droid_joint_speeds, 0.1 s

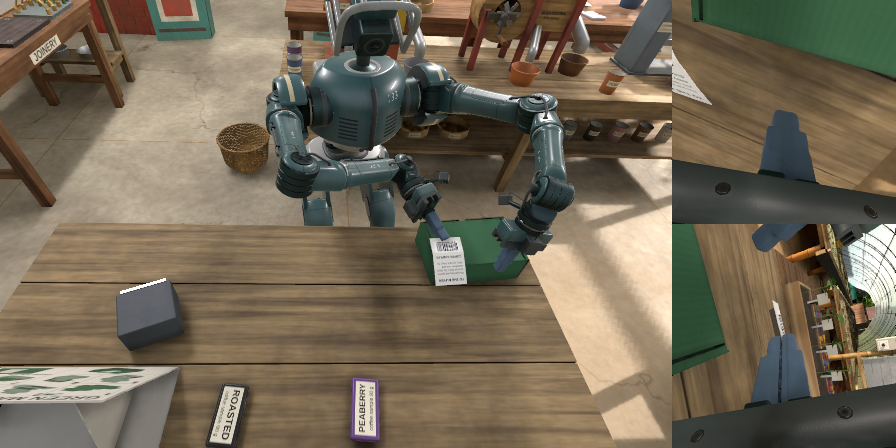R joints 95 9 -105 114 16 -89 22, 498 67 169, 94 19 -29, 30 -6 95, 0. L joints 106 32 -107 68 -66 75 24, 596 177 141, 10 -23 -97, 16 96 -21, 0. Torso joints 310. Base. Camera 977 -373 828, -64 22 -73, 28 96 5

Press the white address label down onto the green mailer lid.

[0.00, -0.01, 0.00, -0.02, 0.00, 0.00, -0.01, 1.00, -0.01, 0.00, 0.00, -0.01, 0.00, 0.00, -0.01, 1.00, 0.000, -0.063, 0.142, 0.01]
